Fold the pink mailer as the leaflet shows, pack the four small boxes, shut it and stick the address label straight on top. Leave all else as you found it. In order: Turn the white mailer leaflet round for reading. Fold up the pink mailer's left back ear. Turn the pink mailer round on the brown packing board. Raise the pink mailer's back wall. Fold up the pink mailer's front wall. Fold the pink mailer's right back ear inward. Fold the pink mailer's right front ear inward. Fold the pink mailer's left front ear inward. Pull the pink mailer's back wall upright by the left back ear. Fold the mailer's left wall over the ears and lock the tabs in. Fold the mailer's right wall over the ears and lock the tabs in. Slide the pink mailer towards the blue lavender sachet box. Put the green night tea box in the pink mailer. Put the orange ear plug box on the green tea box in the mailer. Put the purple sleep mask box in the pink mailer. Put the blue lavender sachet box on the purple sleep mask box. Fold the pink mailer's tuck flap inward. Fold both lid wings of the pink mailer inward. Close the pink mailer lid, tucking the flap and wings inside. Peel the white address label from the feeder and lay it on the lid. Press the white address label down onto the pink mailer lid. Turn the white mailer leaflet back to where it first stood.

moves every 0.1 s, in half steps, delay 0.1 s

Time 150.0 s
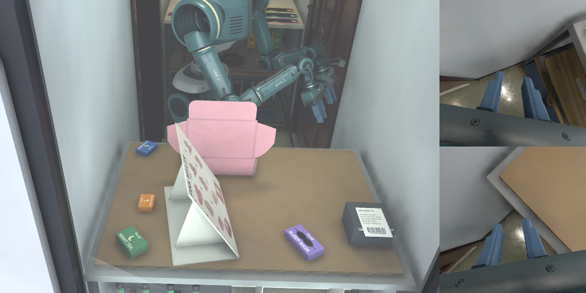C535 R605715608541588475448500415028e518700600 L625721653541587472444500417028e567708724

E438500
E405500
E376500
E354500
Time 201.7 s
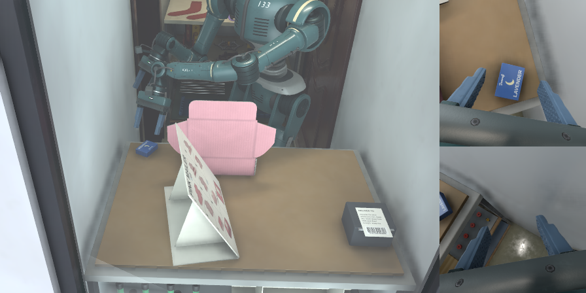C535 R431710641456582462435500576067e483708717 L444718582478587456411500545076e527656586

L497538497500504500497
L494574494500506500500
L496590495500506500497
L497576497498502501497
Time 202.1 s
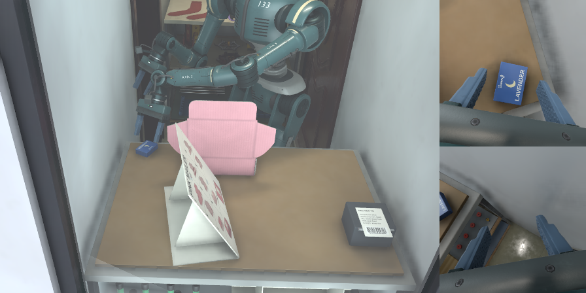C535 R431710641456582462435500576067e483708717 L443728581477587457412500547072e527660588

L500550500498500501497
L498522501500500500497
L498506501500500500497
L500504500500500500497
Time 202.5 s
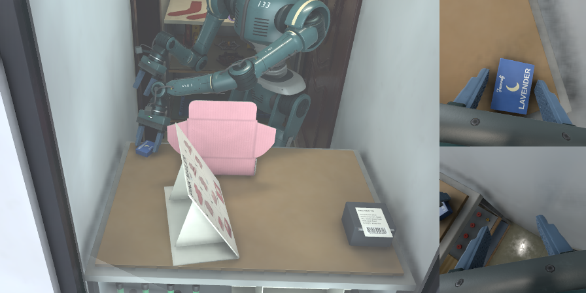C535 R431710641456582462435500576067e483708717 L443737581476587456412500548066e526666593

L502504499500500500497
L501502497500500500497
L500500500500500500497
L500500500500500500497
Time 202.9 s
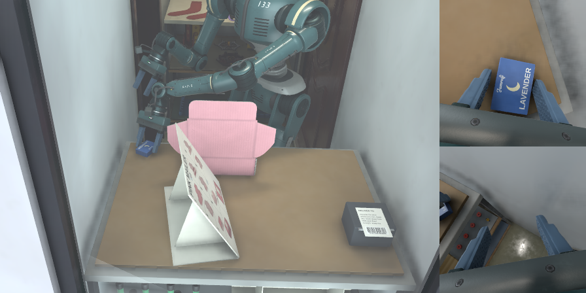C535 R431710641456582462435500576067e483708717 L443737581476587456412500548060e526666593

L500500500500500500497
L500500500500500500497
L500500500500500500497
L500500500500500500497
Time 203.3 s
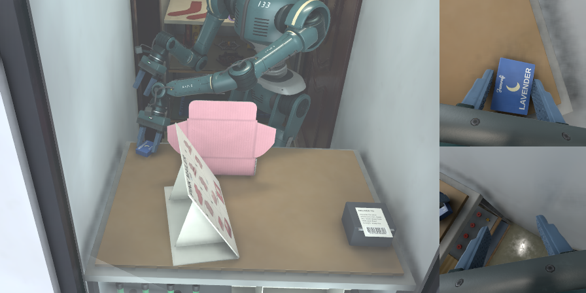C535 R431710641456582462435500576067e483708717 L443737581476587456412500548054e526666593

L500500500500500500497
L500500500500500500497
L500500500500500500497
L500500500500500500497
hold
L500500500500500500497
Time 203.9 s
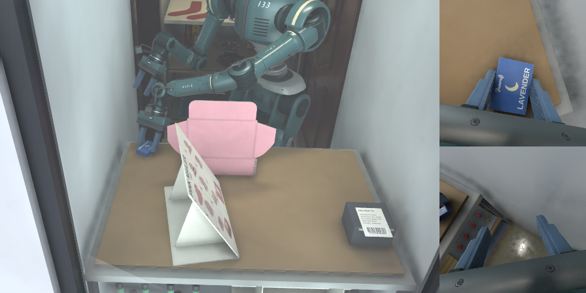C535 R431710641456582462435500576067e483708717 L443737581476587456412500548049e526666593

hold
L500494500
L504462499500500500497e503476478
L513428495500498500500e512458456
L538418489500492500500
L570428482500486500500
